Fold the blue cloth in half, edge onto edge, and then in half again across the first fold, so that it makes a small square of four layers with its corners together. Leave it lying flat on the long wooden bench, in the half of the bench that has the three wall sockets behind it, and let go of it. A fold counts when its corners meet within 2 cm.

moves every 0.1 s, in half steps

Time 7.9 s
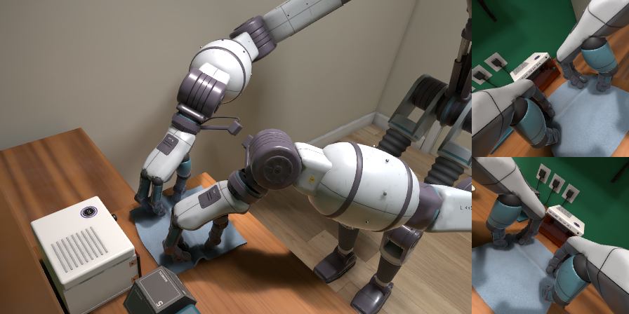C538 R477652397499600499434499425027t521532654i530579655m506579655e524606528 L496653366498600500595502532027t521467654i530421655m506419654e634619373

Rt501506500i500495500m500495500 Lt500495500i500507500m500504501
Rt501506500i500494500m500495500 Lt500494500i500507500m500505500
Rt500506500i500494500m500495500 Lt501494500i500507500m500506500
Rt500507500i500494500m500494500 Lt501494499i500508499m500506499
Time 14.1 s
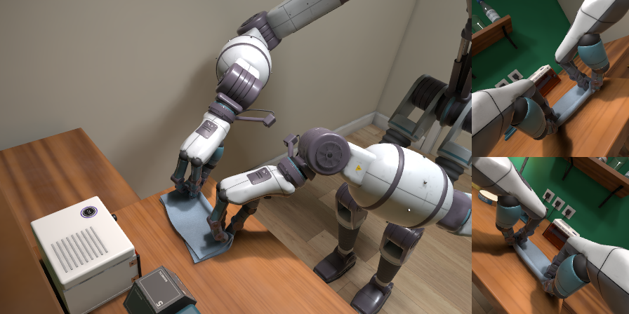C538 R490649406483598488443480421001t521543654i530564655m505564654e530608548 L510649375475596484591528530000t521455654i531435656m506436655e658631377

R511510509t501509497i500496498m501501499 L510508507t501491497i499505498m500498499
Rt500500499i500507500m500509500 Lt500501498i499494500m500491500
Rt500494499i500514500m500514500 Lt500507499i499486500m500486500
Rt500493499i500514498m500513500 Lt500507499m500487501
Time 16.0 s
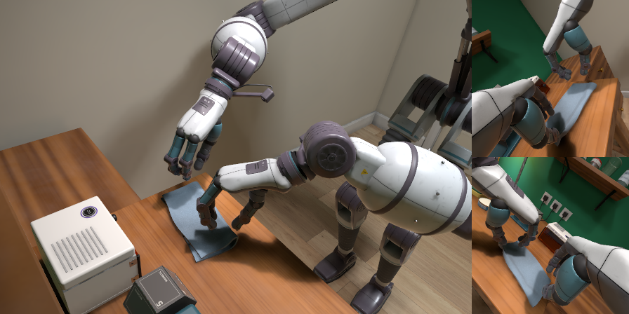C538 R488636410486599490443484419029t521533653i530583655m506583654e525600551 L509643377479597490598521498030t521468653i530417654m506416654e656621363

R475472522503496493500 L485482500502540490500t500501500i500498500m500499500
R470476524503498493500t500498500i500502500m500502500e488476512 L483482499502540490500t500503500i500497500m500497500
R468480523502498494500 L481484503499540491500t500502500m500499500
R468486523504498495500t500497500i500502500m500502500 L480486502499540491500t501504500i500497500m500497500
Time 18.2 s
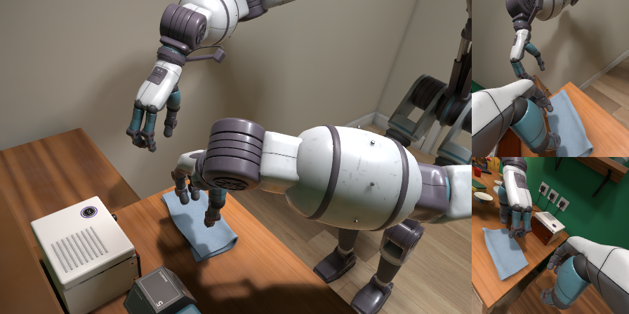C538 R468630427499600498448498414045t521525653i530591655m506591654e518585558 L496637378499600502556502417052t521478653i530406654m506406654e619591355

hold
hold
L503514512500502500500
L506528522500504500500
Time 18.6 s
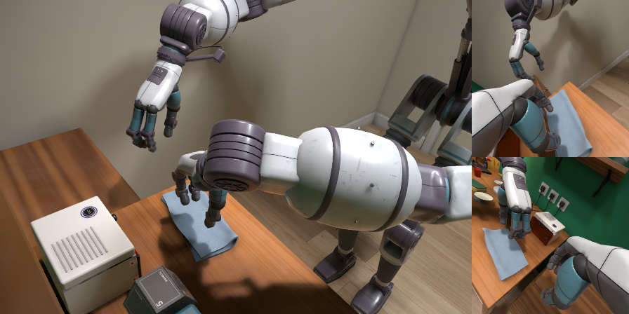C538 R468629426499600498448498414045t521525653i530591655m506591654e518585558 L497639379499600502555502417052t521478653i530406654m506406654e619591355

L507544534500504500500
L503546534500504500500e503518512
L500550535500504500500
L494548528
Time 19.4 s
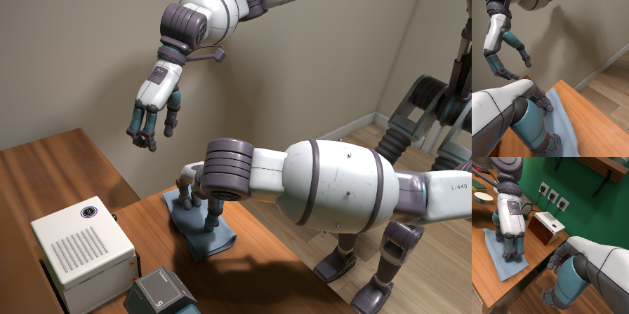C538 R469629427499600498448498414045t521525653i530591655m506591654e518585558 L497652388499600501552502414052t521480653i530407654m506406654e618597361

R500502500
Lt500498500i500499500
hold
Lm500499501
Li500498501
Lt500495500i500503500m500503500
Lt500494500i500505500m500505500
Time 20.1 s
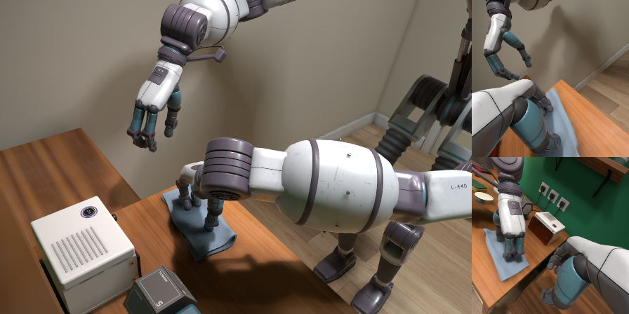C538 R469629427499600498448498414045t521525653i530591655m506591654e518585558 L497652388499600501552501414050t521478653i530407655m506407654e618597361

Li500505500m500505500
L500508500t500495500i500505500m500505500
Lt500495500i500505500m500505500
Li500505500m500505500
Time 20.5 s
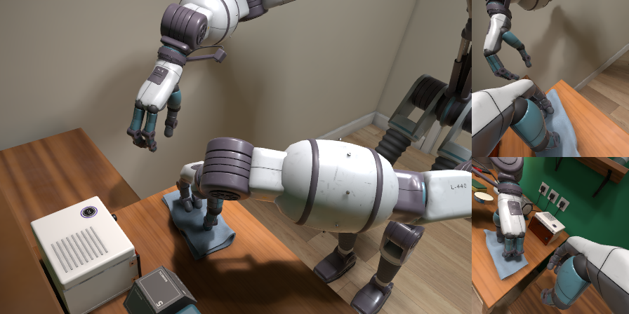C538 R469629427499600498448498414045t521525653i530591655m506591654e518585558 L496652388499600501552502414041t521475653i530413655m506413654e618597361

Lt501495500i500505500m500505500
Lt501494500i500505500m500505500
Li500505500m500505500
Lt500494500i500505500m500505500
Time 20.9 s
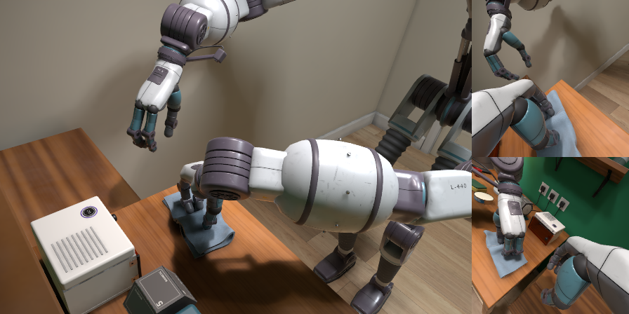C538 R469629427499600498448498414045t521525653i530591655m506591654e518585558 L496652388499600501552501414032t521472654i530419655m506419654e618597361

Lt500493500i500506500m500505500
Lt500493500i500506500m500505500
Lt501493500i500506500m500505500
Lt501492499i500506500m500505500
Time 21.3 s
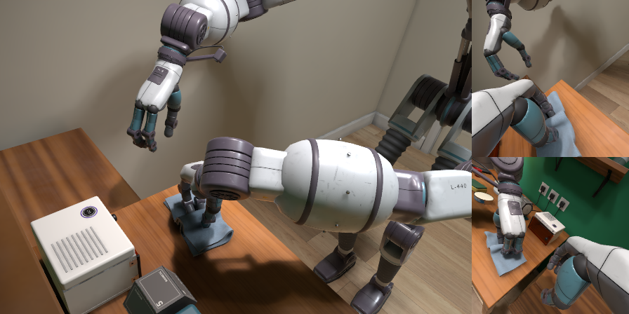C538 R469629427499600498448498414045t521525653i530591655m506591654e518585558 L496652388499600501552502414020t521466654i530425655m506425654e618597361

Lt501492499i500506499m500505500
Lt500493499i500507499m500505500
Lt500494500i500506500m500505500
Lt500499500i500505500m500505500
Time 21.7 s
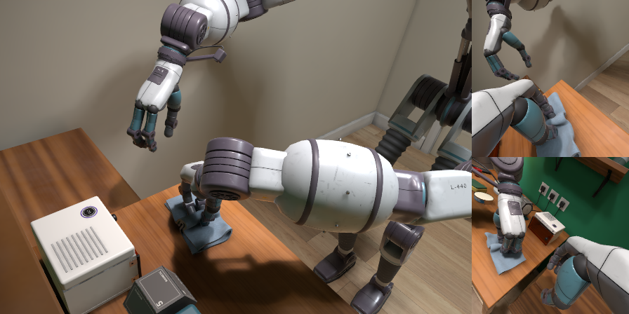C538 R469629427499600498448498414045t521525653i530591655m506591654e518585558 L496652388499600501552502414011t521462654i530430655m506430655e618597361

Li500506500m500505500
Li500508499m500506500
Lm500506500
Lm500506499
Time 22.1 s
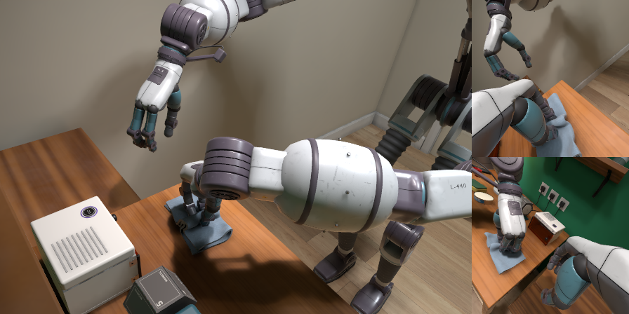C538 R469629427499600498448498414045t521525653i530591655m506591654e518585558 L496652389499600502551502414008t521463654i530435656m506435655e618597361

Lt501491498i500506498m500502498
Lt501487497i500507497m500502498
Lt502484497i499509497m501503498
hold
hold
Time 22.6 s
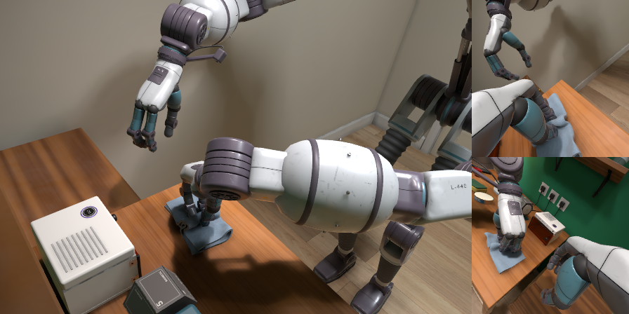C538 R469629427499600498448498414045t521525653i530591655m506591654e518585558 L496652388499600501552502414005t521462654i530436655m506436655e618597361

hold
Lt502485496i500510496m500505498
hold
Li500509497
L501506498
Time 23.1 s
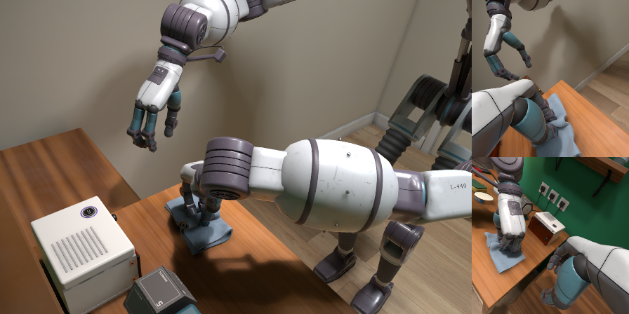C538 R469629427499600498448498414045t521525653i530591655m506591654e518585558 L496652389499600501552502414005t521463654i530438655m506436655e618597361

L502492496
L502472496
L502444494
L506424492498502499500
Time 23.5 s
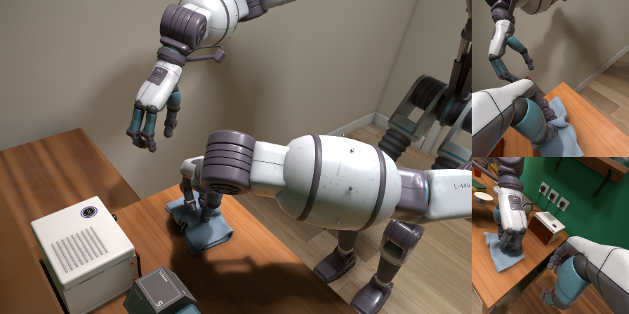C538 R468630426499600498448498414045t521525653i530591655m506591654e518585558 L497646388499600501552502414005t521462654i530437655m506436655e618595359

L511418485493502495500
L515422476486500492500e492450468
L520434463481500488500e495446465
L528448449478500486500e500448465
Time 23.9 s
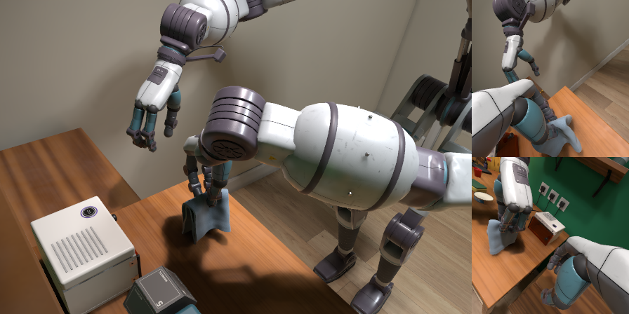C538 R468629427499600498448498414045t521525653i530591655m506591654e518585558 L500631383503600493551492414005t521463654i530438655m506437655e617586353

L537468440478500484500e507458468
L540482437478500486500
L538496436480500487500
L535504443478500486500
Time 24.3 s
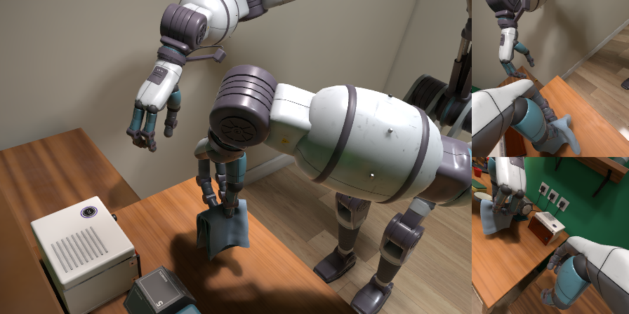C538 R469629427499600498448498414045t521525653i530591655m506591654e518585558 L508626370512597478550475417005t521463654i530438655m506437654e620580347

L527506453478500486500
L519506467480500487500
L510504482487500490500
hold
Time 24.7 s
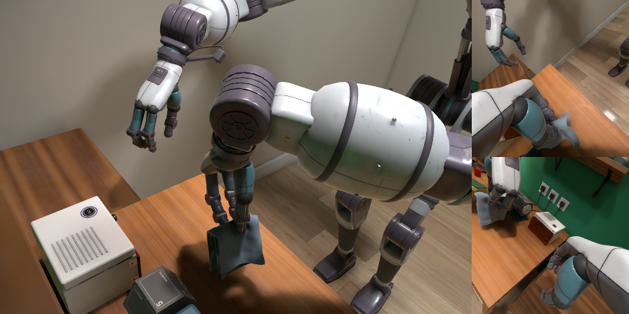C538 R469630426499600498448498414045t521525653i530591655m506591654e518585558 L512627362520592466547460421005t521463654i530438655m506437654e619576345

hold
hold
hold
hold
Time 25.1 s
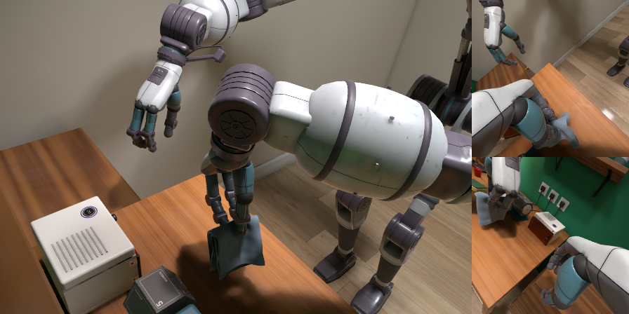C538 R469630426499600498448498414045t521525653i530591655m506591654e518585558 L512627362521591465547460421005t521463654i530438655m506437654e619576345

L499500502
L500500504
hold
hold
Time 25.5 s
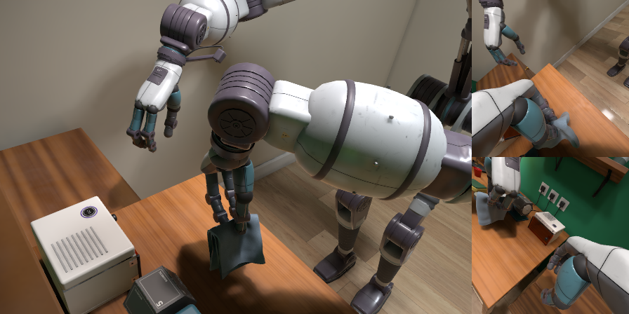C538 R469630426499600498448498414045t521525653i530591655m506591654e518585558 L512627362521591465547460421005t521463654i530438655m506437654e619576345

hold
hold
hold
hold
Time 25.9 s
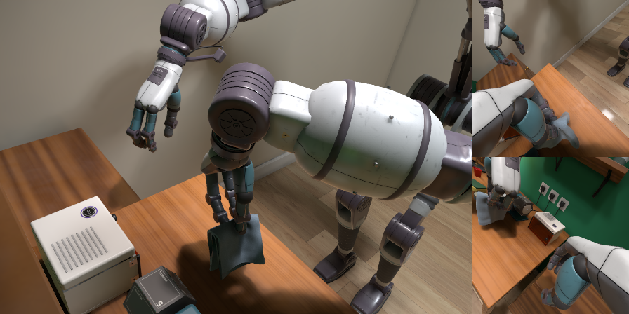C538 R469630427499600498448498414045t521525653i530591655m506591654e518585558 L512627362521591465547460421005t521463654i530438655m506437654e619576345

hold
hold
hold
hold
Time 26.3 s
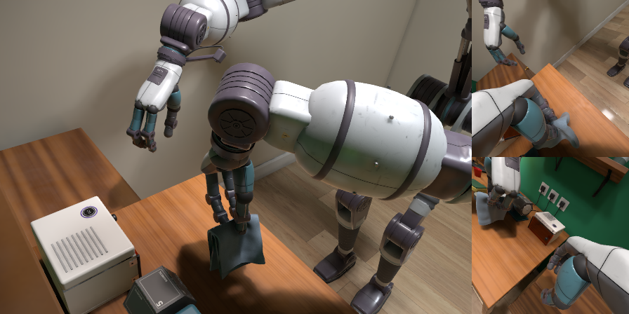C538 R469630427499600498448498414045t521525653i530591655m506591654e518585558 L512627362521591465547460421005t521463654i530438655m506437654e619576345

hold
L493504510486500492500
L486510522472500484500
L474514541465502481500
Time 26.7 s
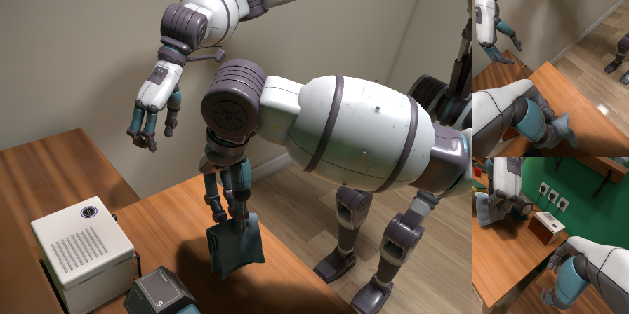C538 R469629426499600499448498414045t521525653i530591655m506591654e518585558 L512628364526587458545451425005t521463654i530438655m506437654e615574348

R497502501 L468516549465500481500
L464520559472500484500
L463524560481500489500e433488560
L464530563
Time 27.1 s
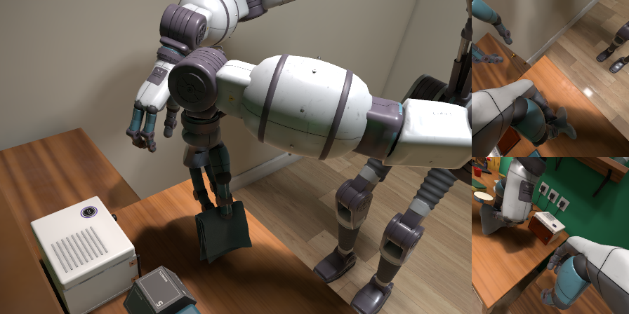C538 R468630426499600499448498414045t521525653i530591655m506591654e518585558 L506630372534575443538434436005t521463654i530438655m506437654e600571360

L464534563
L466540559504500502500
L469544552507500505500
L474546541512500507500
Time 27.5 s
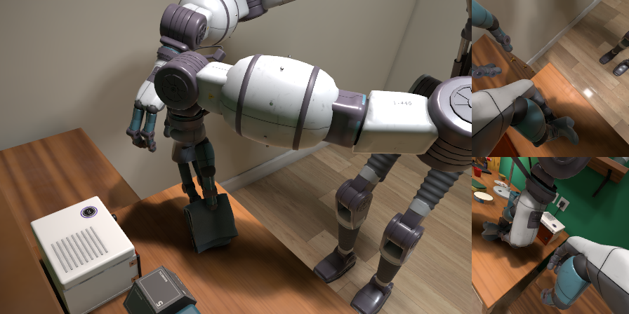C538 R468630427499600498448498414045t521525653i530591655m506591654e518585558 L498639386535575443538433436004t521463654i530438655m506437654e593574370

L480542533515502511500
L486538522515502511500
L493530517513500510500
L495516507508500506500t501488497i499501499m500498500
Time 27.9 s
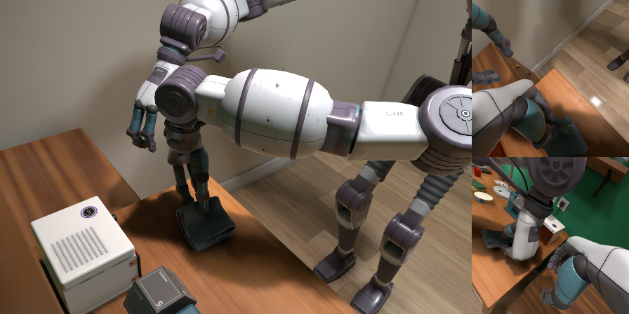C538 R468630427499600498448498414045t521525653i530591655m506591654e518585558 L495647391530582451542442430005t521463654i530438655m506437654e594579373

Lt501496498i500489501m500489500
Lt501502499i500482500m500485500
Lt501503499i500482499m500484500
Lt501505500i499485498
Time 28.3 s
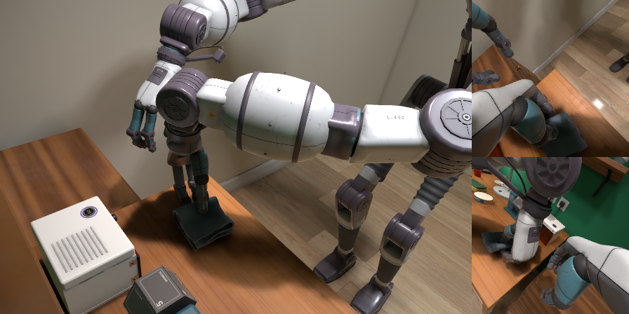C538 R468630427499600498448498414045t521525653i530591655m506591654e518585558 L495648392529583452542444429020t521463653i530423655m506423654e594580372

Lt500502500i500495499m500496500
hold
Li500502501
hold
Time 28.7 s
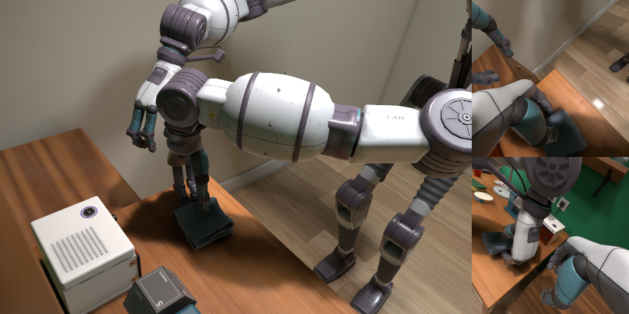C538 R468630426499600498448498414045t521525653i530591655m506591654e518585558 L495648392529583452542444429027t522465653i530418655m506418654e594580372

hold
Li500501500
L498490504t500501500i500499500m500499500
L493472512
L493442510505498504500t500503500i500497500m500497500e497476486
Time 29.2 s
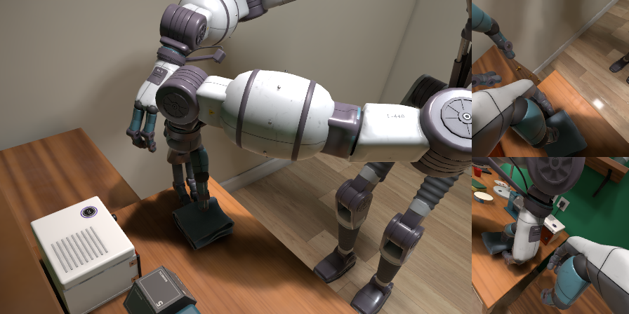C538 R468630426499600499448498414045t521525653i530591655m506591654e518585558 L494646392529583452542444429028t521466653i530418655m506418654e594579372

L500414496511496509500e515472459
L516406463517492512500t500503500i500498500m500497500
R503500499 L532420431520492513500t500503500i500498500m500498500
L542442407522492516500i500498500m500498500
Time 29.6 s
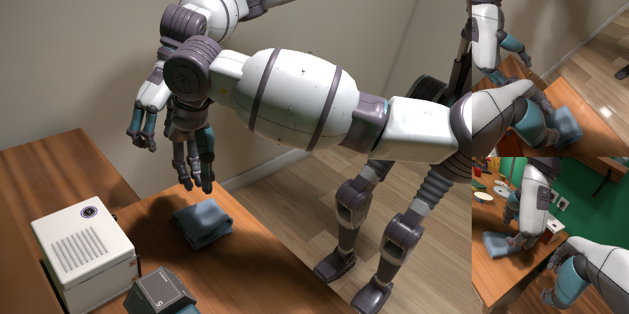C538 R468630427499600498448498414045t521525653i530591655m506591654e518585558 L496629388524589461549454426034t521469653i530415655m506414654e600575362

L545462395522492516500t500503500i500497500m500497500
L547478390520490513500
L546488387520490513500t500503500i500497500m500497500
R500500500 L545496391520492515500e583514449
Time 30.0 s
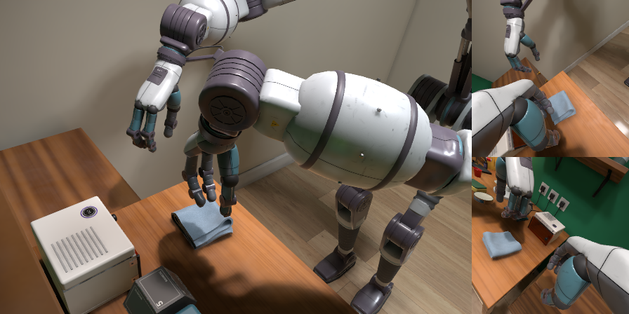C538 R468630426499600498448498414045t521525653i530591655m506591654e518585558 L505623367516596476558471423040t521472653i530412655m506411655e617578348

L541502398520492515500t500504500i500497500m500497500e577514457
L535504413520492515500t500502500m500498500e566516467
L527508431520492515500t500504500i500497500m500497500
L517504455517494512500
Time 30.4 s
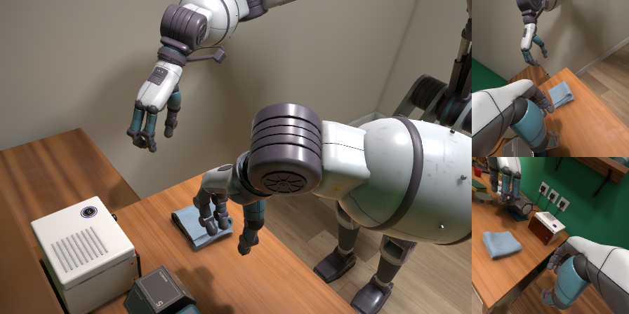C538 R469630426499600498448498414045t521525653i530591655m506591654e518585558 L511624351507599488563486424045t521475653i530409655m506409655e631582341

L509502480
L502500496m500499500
R499500502
hold
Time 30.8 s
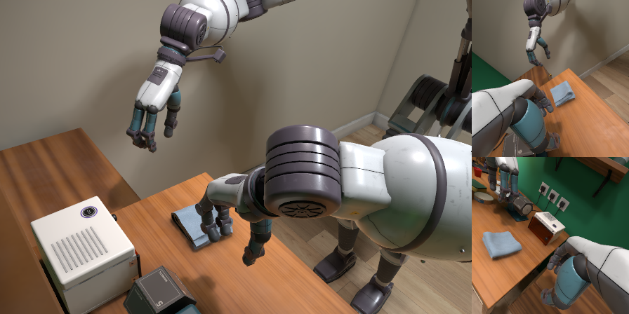C538 R469630426499600498448498414045t521525653i530591655m506591654e518585558 L512624347503600494565493424050t521477653i530407655m506407655e634583340

hold
R500500500
hold
hold
hold
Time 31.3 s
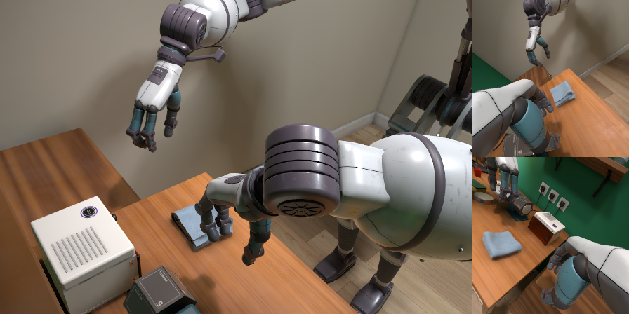C538 R468630427499600498448498414045t521525653i530591655m506591654e518585558 L512624347504600494565493424050t521477653i530407655m506407655e634583340

hold
hold
hold
hold
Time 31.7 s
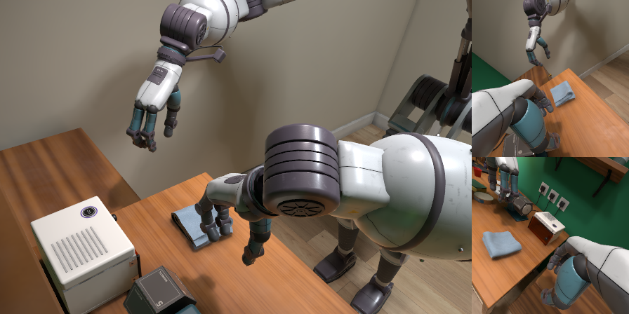C538 R468630427499600498448498414045t521525653i530591655m506591654e518585558 L512624347504600494565493424050t521477653i530407655m506407655e634583340

hold
hold
